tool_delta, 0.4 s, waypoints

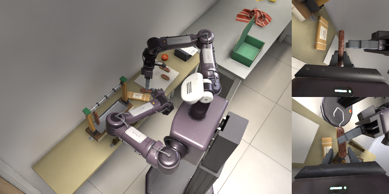R 35 1275 950, -6 88 -47, -2 -47 -88, 46. L 67 1301 928, -36 42 84, 11 -87 48, 16. Base. Camera 2230, 2 83 56, 100 -2 0

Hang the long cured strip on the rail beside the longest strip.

R537359436538475528503 L549489483499508460498 B500500500
